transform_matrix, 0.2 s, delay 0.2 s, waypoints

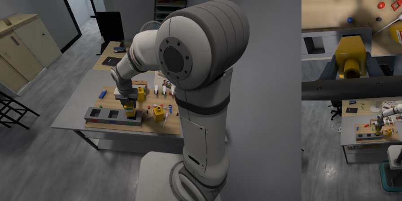R 376 319 956, 0 0 -100, 5 -100 0, 50. Base. Camera -2 157 1489, 62 7 -78, 11 -99 0
matrix: 0.999 0.046 0.002 0.376 0.046 -0.999 -0.002 0.319 0.002 0.003 -1.000 0.956; gripper: 0.050
base: 0.000 0.000 0.000

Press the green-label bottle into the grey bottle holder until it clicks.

matrix: 0.999 0.034 -0.001 0.373 0.034 -0.999 -0.007 0.316 -0.002 0.007 -1.000 0.945; gripper: 0.040
base: 0.001 0.000 0.000
